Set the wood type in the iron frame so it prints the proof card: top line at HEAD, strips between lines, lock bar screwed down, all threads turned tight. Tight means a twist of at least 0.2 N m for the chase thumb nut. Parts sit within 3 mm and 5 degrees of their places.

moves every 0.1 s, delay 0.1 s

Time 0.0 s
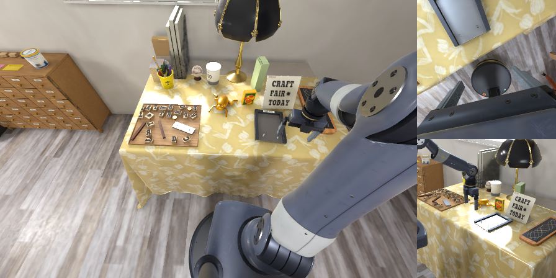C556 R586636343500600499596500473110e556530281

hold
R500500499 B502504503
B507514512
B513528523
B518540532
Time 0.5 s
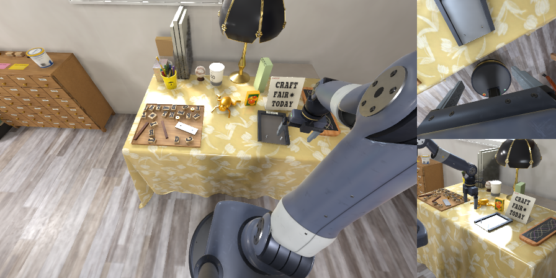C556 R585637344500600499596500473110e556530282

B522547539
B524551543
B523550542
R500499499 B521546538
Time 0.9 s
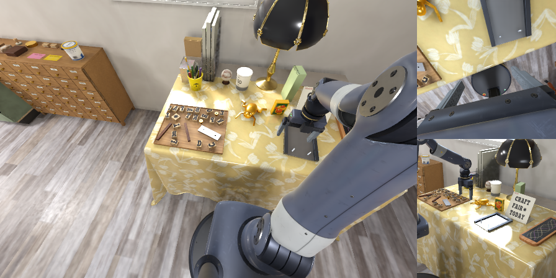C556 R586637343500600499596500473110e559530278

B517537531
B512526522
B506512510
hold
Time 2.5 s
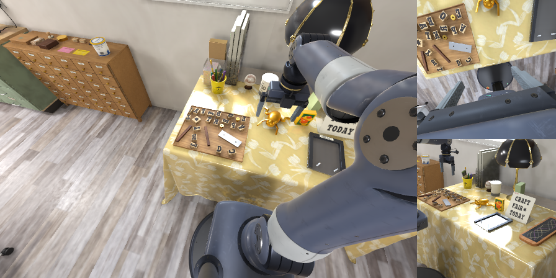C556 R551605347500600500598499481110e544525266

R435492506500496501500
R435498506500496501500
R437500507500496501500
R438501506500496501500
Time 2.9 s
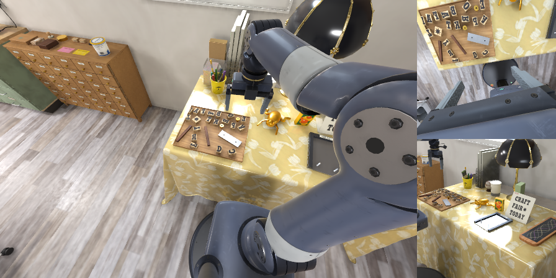C556 R526603349501600500599499486110e541525268

R441501506500496501500
R450501505500497501500
R459501504500497501500
R469500503
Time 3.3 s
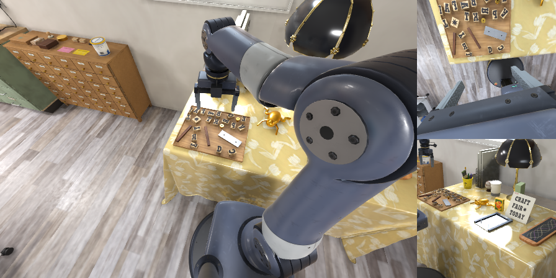C556 R503603352501600500600499491110e534527275

R479500502500498501500
R489500501
R496500500
hold
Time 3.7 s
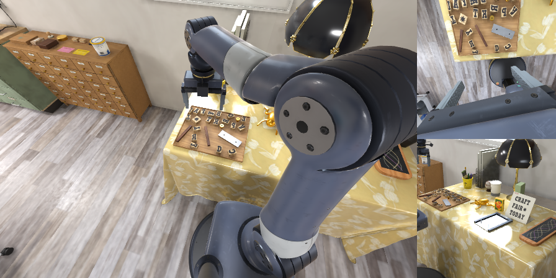C556 R494603353500600500600500494110e530529278

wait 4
R502499498
hold
hold
hold
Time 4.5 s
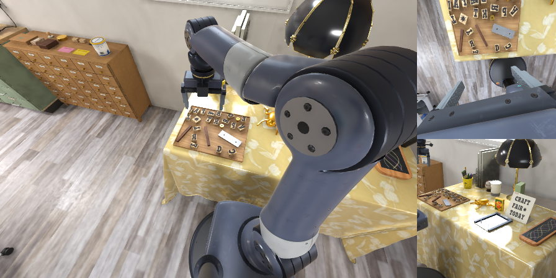C556 R494603352500600500600500494110e531529278

R502504503500498500460
R503511509500494500460
R505525522500486500460
R507539537501477500460
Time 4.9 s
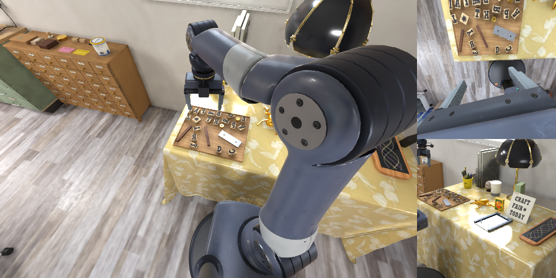C556 R495609358500600499600500505090e529531284

R509548550501468500461
R512553558500462500500
R512555560501461500500
R512555559501462500500
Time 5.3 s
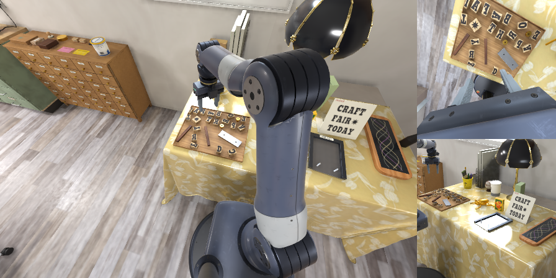C556 R500632381500600499583501555054e525545307

R510554553501466500500
R509555545501471500500
R507554533502478500500
R505553522502485500500
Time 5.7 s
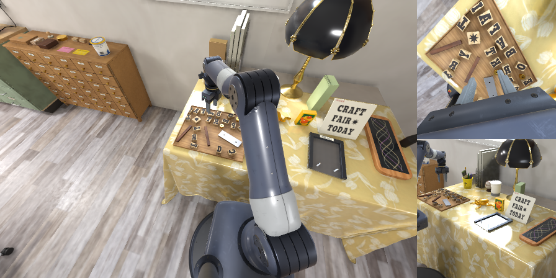C556 R503656401500600499552501586051e524566326

R503549512501491500500
R501542505501496500500
R501528502
R500514500
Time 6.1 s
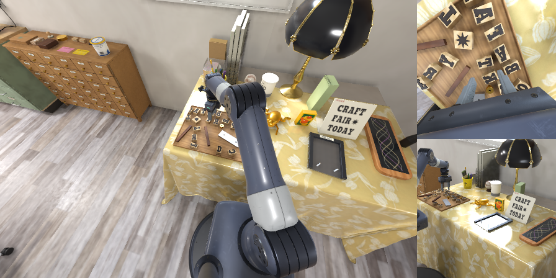C556 R504675405500600500544500590051e523577332

R501505499
hold
hold
hold
hold
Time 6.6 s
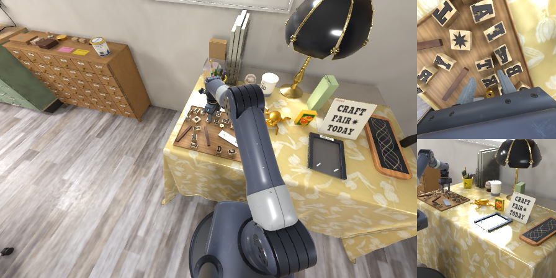C556 R504676405500600500544500590051e523578333

R500499499
R499498499
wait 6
R499501500500501500500
R497503501500502500500
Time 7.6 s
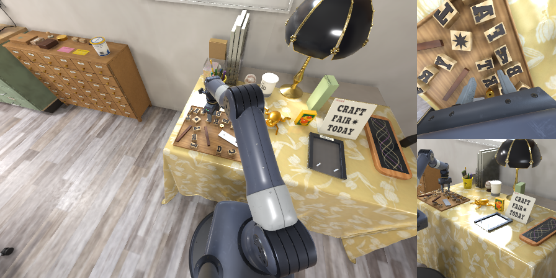C556 R503676405500600500544500590051e522578333

R496507501500502500500
R496511501
R497514501500501500500
R499513500
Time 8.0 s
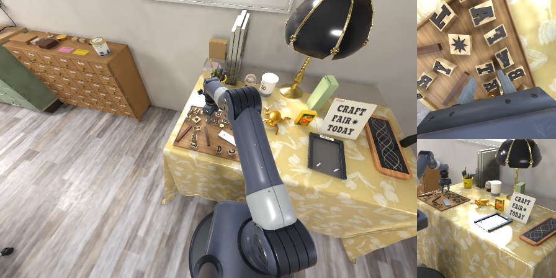C556 R502680406500600500547500589051e521583334

R500508499
R501504499
hold
hold
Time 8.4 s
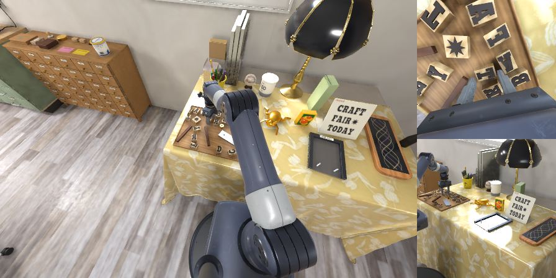C556 R501684406500600500547500588051e521584335

R500499499500500500484
hold
hold
hold
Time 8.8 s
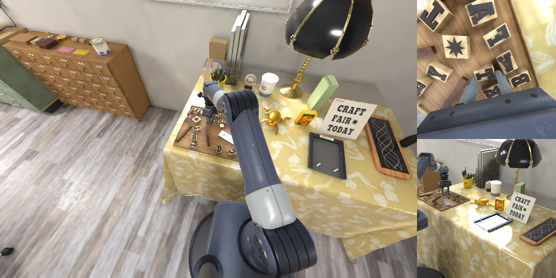C556 R501684406500600500547500588042e521585335

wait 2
R501493499
R501485498
R503475498
R506469498
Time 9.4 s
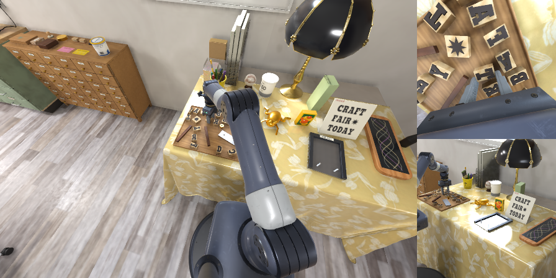C556 R502680406500600500547500588041e521581333

R518475495
R532487491
R548494488500499500500
R558497486500498500500
